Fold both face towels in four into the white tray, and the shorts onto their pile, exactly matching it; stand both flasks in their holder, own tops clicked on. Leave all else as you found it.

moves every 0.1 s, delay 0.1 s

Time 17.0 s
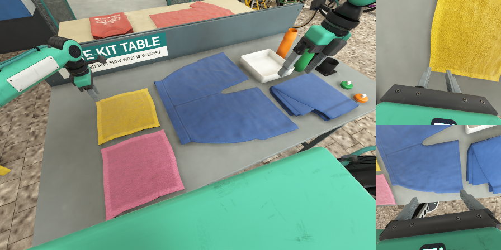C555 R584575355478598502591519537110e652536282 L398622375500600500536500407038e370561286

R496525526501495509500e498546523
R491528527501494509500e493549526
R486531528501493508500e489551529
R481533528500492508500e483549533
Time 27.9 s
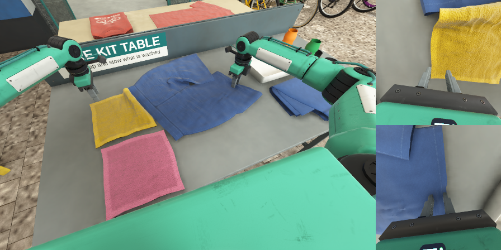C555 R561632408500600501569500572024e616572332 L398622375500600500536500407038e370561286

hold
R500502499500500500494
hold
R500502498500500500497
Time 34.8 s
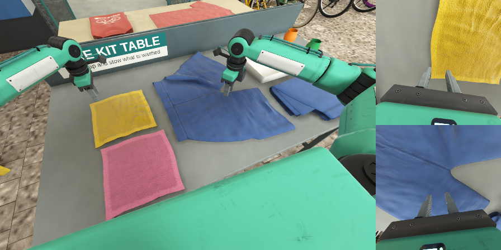C555 R540618379500600500555500584034e616571331 L398622375500600500536500407038e370561286

R451498507500488500500e459503526
R452498506501488500500
R454498505501488500500
R455499505500488500500
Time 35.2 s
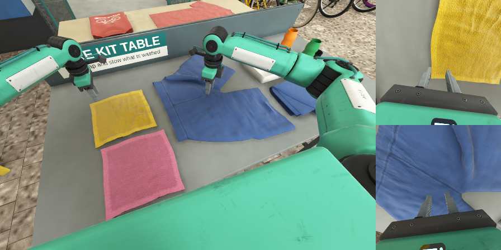C555 R519617383500600500539500592034e599572341 L398622375500600500536500407038e370561286

R456499505500488500500
R454499505501487501500 L499499498500499500500
R453499504501487501500 L498499498500499500497
R449499504500488500500e450497512 L498499497500499500500
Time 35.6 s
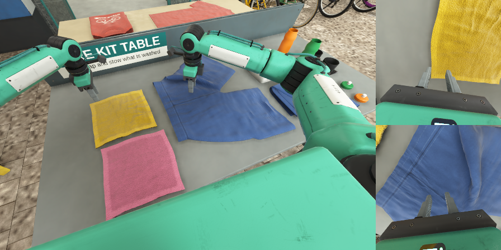C555 R500617385500600500521500598034e582573347 L398622375500600500537500407038e369561285

R447500505500488500500e447495510 L497500496
R445500505501487500500 L496500496500499500500
R446501504501487500500 L496500496
R446501504501488501500 L496499496500499500500
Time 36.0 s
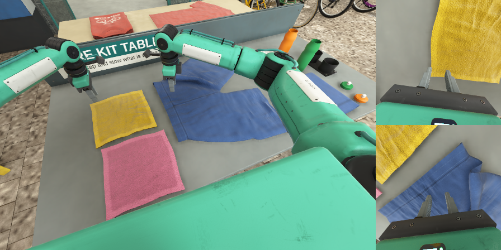C555 R477618388501600500502500600034e559571351 L396623374500600500538500407035e369561284

R449502503500488501500 L496499496
R452503503500487500500 L496500496500499500500
R456503503501487500500 L496500496
R461503503501488501500 L497500496501499500500
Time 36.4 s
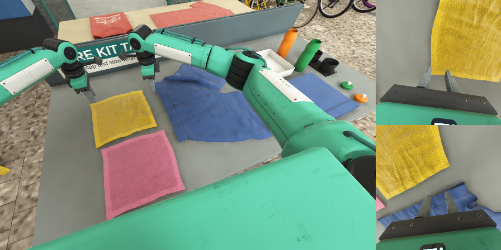C555 R455620389501600499484501599034e537570349 L394623372500600500539500408035e367561283

R468504502501488501500 L498501496
R476505501501488500500 L498501497500499500500
R483506501500488500500 L499502498
R491509501500491501500 L500505499500499500500
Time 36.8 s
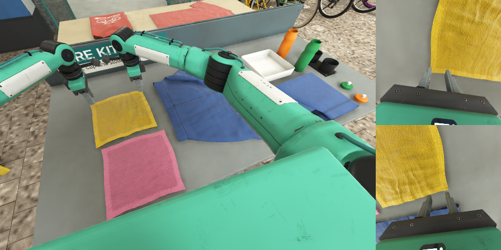C555 R442622390501600500466501594034e523569345 L393624371501600500540500408035e366562282

R498513500501494501500 L501509499
R501516499 L501511499
R502515499500499500500e496505497 L501512499
R501509499 L501507499
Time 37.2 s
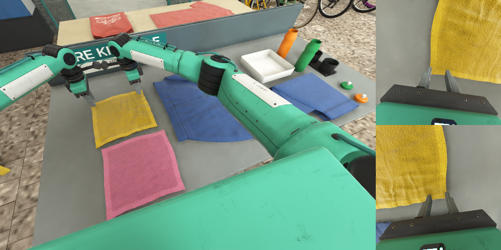C555 R440628390500600500459500591034e521571344 L393628371501600500541500409035e366564281

L501502499
hold
hold
hold
hold
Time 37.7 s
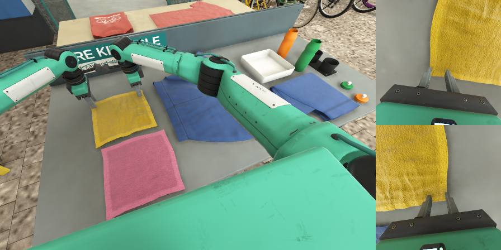C555 R440630390500600500459500591034e521571344 L393630371501600500541500409035e367565281

R503499500 L503499500
hold
R503499499
hold
hold
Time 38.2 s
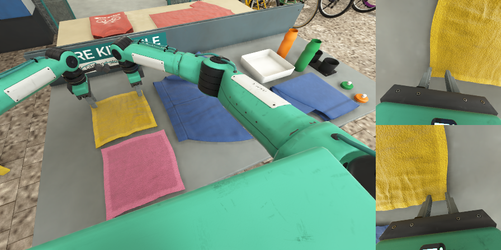C555 R441630391500600500459500591034e522571344 L393630371501600500541500409035e367565282

R501499499
R501501499 L500501498
R501504499 L498504498
R501505499 L498506498
R501505499 L500505499
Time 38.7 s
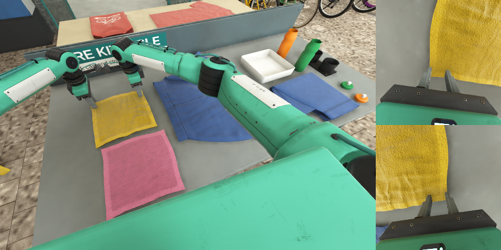C555 R441631391500600500459500591034e522572344 L393631371501600500541500409035e367566281

R502504499 L501504499
R502503499 L501502499
R502503499 L501502499
L501502499
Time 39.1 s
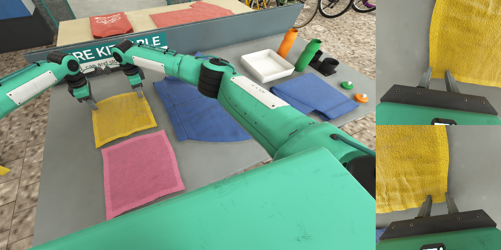C555 R441632391500600500459500591034e522573344 L392633371501600500541500409035e367567281

hold
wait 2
L501501500
L501502500
hold
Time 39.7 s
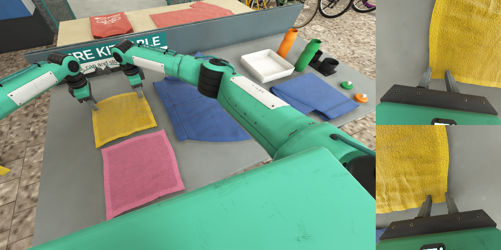C555 R441632391500600500459500591034e521573344 L392634371501600500541500409035e367567282

R501502499500500500494 L501502499500499500494
hold
hold
R502503499
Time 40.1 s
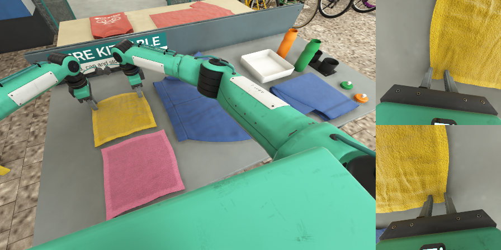C555 R440632391500600500459500591028e521573344 L392634371501600500541500409029e367567282

hold
R502502499
L501503499
hold
L501502499
hold
R502503499
hold
hold
L501503499
R502502499
hold
hold
L501502499
R502503499
hold
hold
L501503499
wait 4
L501502499
hold
R502502499
L501503499
hold
hold
R501503499 L501502499
hold
L501503499
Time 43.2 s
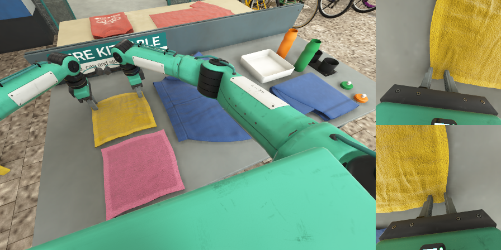C555 R440632391500600500459500591028e521573344 L392634371501600500541500409029e367567282

hold
hold
hold
R502502499
hold
hold
R502503499
L501502499
hold
hold
L501503499
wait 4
R501502499500500500495 L501502499500500501494
hold
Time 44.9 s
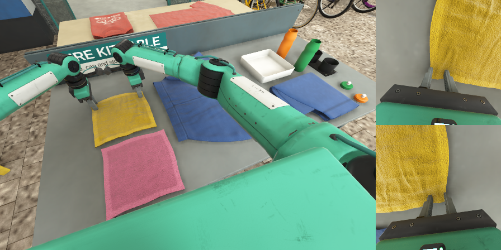C555 R440632391500600500459500591024e521573344 L392634371500600501541500409025e367567282

R502503500 L501503499
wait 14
R502502500
hold
hold
hold
R501503499
L501502499
hold
L501503499
R502502500
hold
hold
hold
R502503500
hold
hold
hold
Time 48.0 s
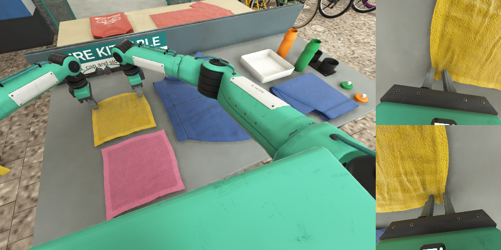C555 R440632391500600500459500591024e521573344 L392634371500600501541501409023e367567282

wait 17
R502502499500500500494 L501502499499500500495
hold
R501503500 L501503499500500500497
hold
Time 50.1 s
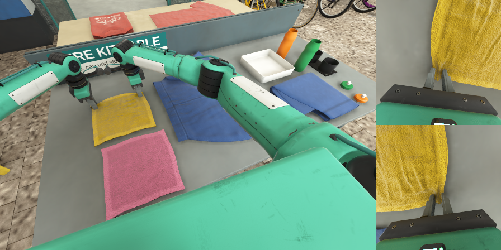C555 R440632391500600500459500591018e521573344 L392634371500600500541500409015e367567282

R501502500500500500495 L501503499500501500497
hold
R502503499501500500497 L501502500500500500497
hold
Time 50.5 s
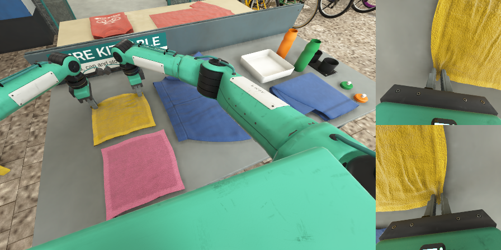C555 R440632391500600500459500591010e521573344 L392634371500600500541500409009e367567282

R502502500500500500495 L501503499500500500495
R502503500500501499495 L501503499500500500495
hold
R501502499500500500500
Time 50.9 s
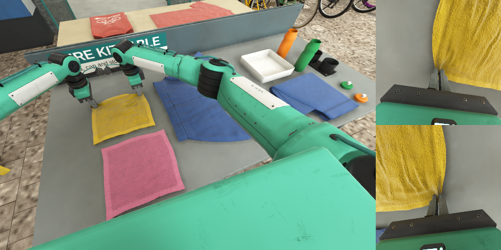C555 R440632391500600500459500591004e521573344 L392634371500600501541500409004e367567282

hold
R502503500500500500490 L501502499500500500490
hold
L501503499
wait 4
R502497498501500501500 L502497497501500501500
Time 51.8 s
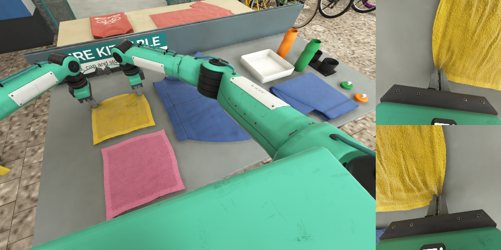C555 R440632391500600500459500591004e521573344 L392634371500600501541500409004e367567282

R503491496503500501500 L503491495502500502500
R504484493505500502500 L504484492504500502500
R505478489506501503500 L505478490506500503500
R507477486506501503500 L506476488507500503500
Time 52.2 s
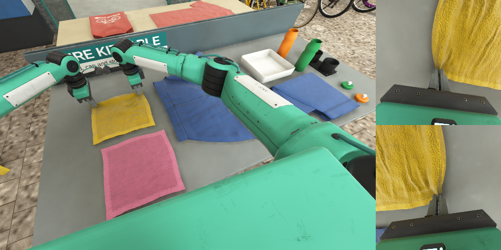C555 R442628389498600505459494591004e529572346 L393629369498600505541505409004e363564277

R508480485506500503500 L507479486507501503500
R508483484506500503500 L506482484506501503500
R508484483507500503500 L507484482506500503500
R508486481506500503500 L509486481506500503500
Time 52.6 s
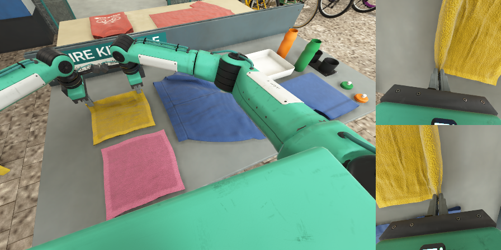C555 R444620383494599515460484590004e539571349 L396621363494599514539516409004e357562270

R509489480506500503500e517497504 L509489480506500503500e490494485
R510492479506501503500 L509491479506500502500
R510493478506501503500 L510493478506501502500
R510496477506500503500 L510495478506501503500
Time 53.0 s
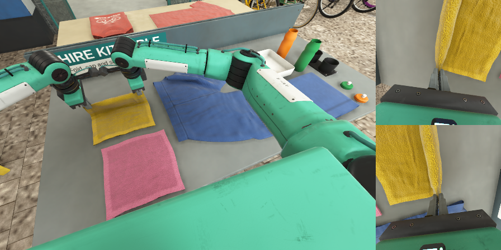C555 R448615374490596524462474589004e546570351 L399617355490597523539525411004e352560263

R510498478506500502500 L510498478506500503500
R510501478506500502500 L510501477506500503500
R510503478506500503500 L510503477506500503500
R510505478506500503500 L509505479506500503500
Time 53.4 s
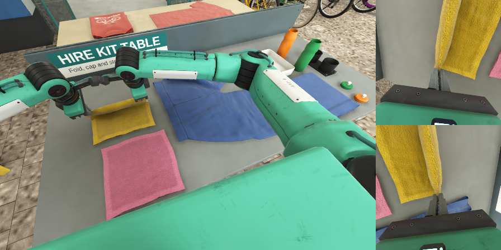C555 R451615365487594533463465586004e552572351 L403616345487594532537535414004e349561257

R510507479506501503500 L509507480507501503500
R509510480507501503500 L508510480507501503500
R508512481507500503500 L508513481507500503500
R507515484507500503500 L507515484507500504500e498508493
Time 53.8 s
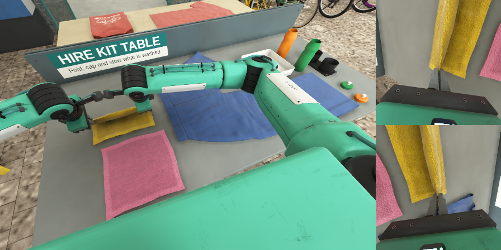C555 R455619357483589542466455582004e556576350 L406620337483590541535544417004e347564251

R506516486507500503500 L506516486507500504500
R505515489506500503500 L505514490506500503500
R504514491505500503500 L504514492505500502500
R503512494505500502500 L503512494505501502500
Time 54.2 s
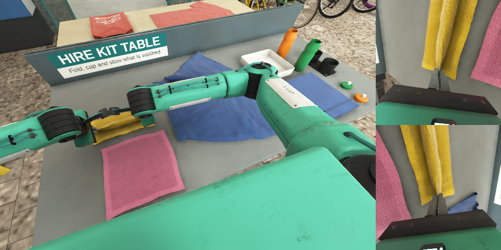C555 R457626351480584550468446578004e558581349 L409627332479585549532553422004e347568249

R503508496504500502500e501503499 L502508496
R502504498 L501504498502500501500
hold
R501500500
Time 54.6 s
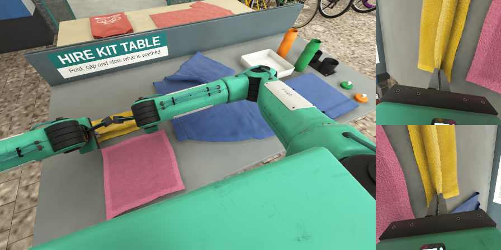C555 R457629350478582553469442576004e558582349 L409630330478582553531557424004e347570248

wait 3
R501500500
hold
R501500500
hold
hold
R501499499500500500510 L501498499500500500510
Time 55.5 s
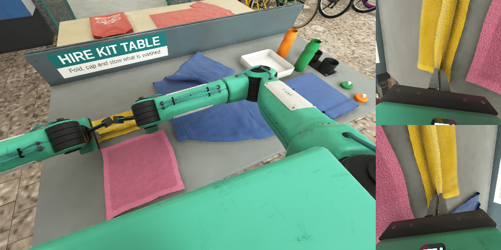C555 R457629350478582553469443576004e558582349 L409630330478582553531557424004e347570248

R501498499500500500516 L501497499500500500516
R501496498 L501496498
R501496498500500500510 L502496498500500501510
R501496498 L502496498
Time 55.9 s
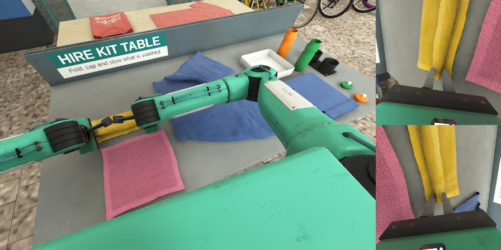C555 R457628350478582553469443576030e558581349 L409629330478582552531557424030e346569248

R502497498 L502496498500500500500
hold
hold
hold
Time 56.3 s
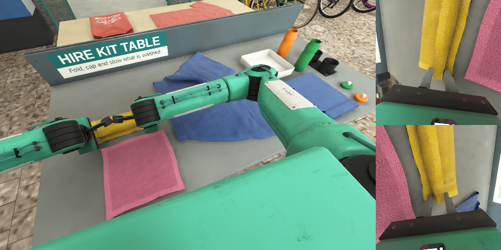C555 R458628349478582553469443576030e558581349 L409629330478582552531557424030e346569248

hold
R500498501497500499504 L500499501497500499504
R499497502493500497511 L500498502493500497511
R497496504489500495500 L501496503489500495500
R497496504487501494507 L501496503487500495507
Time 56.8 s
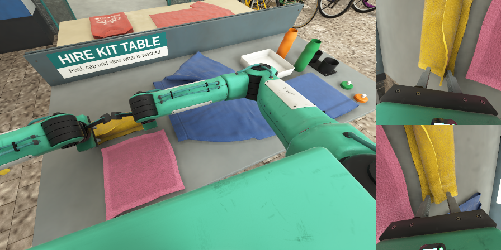C555 R457627351482587545467452581041e557580349 L409628331482588544533548419041e347567250

R497496503486501494500 L501497502486500494500
R498497502486500494507 L501497502486500494507e504492512
R499498502486500494500 L501498501486500494500
R499498501485500495507 L502498500485500494507
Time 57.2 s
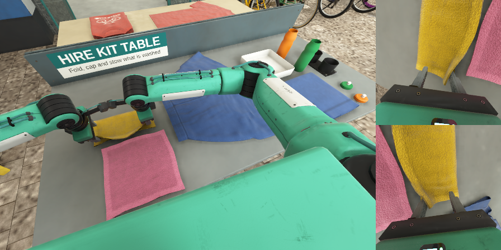C555 R456626352490596525464473589055e553578350 L409628332490596525537527411055e348564254

R499499499485500495500 L502499499485500494500
R500500499486500494504 L502499499486500494504
R501500498489500495500 L502500498488500495500
R502501497491500496500 L502501497491500496500
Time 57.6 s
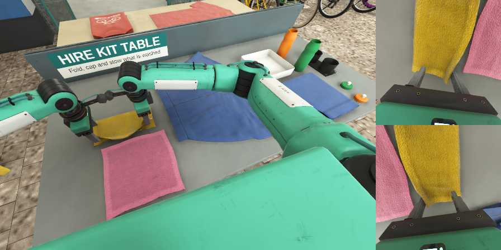C555 R455626351498600505462494592066e549578349 L410628331498600505538505408066e350564258

R502506498495500498500 L501505498495500498500
R502510499498500499500 L501509499
R501509500 L502509499
R501506499 L502506498
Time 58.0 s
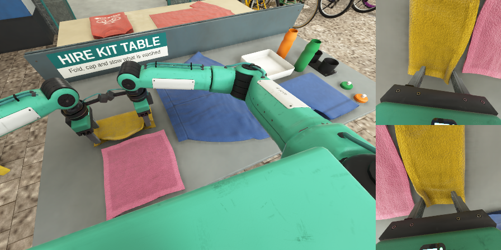C555 R455630351500600500462500593066e548580348 L410631331500600500538500408066e351566259

R502503496 L502503496
R504501493 L503500493
R506499490 L505499490
R507499487 L506499487e498497497
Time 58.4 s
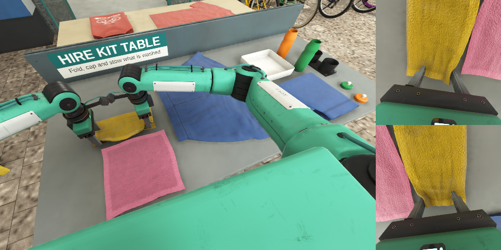C555 R456631349500600500462500593066e549581348 L411632328500600500538500408066e350566258

R507499485 L507499485
R507499483 L507499484
R507499483 L507499483
R507499484 L507499483
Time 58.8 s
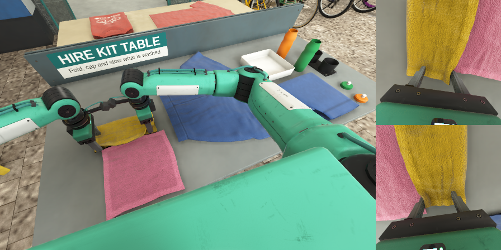C555 R459631342500600500462500593066e551583348 L413632322500600501538501408066e349565255

R507499485 L507499485
R507498486e504498501 L506498486
R507495487 L506494486
R506491487 L506491487
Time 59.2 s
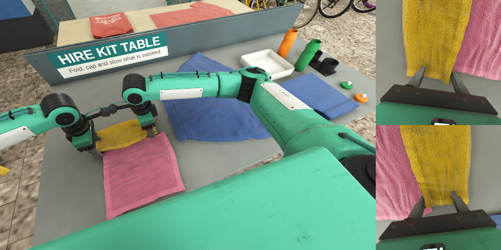C555 R461630336500600500462500593066e553582348 L416631316500600500538500408066e348565253

R505489488 L506489489
R505489490 L505490490
R504491492 L504492492
R503494495 L503494494
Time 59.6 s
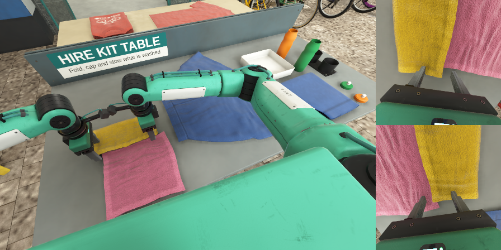C555 R463626332500600500462500593066e554581349 L417627312500600501538501408066e347564251

R502497497 L502496497
hold
hold
hold
R500497499500504500500 L499497498
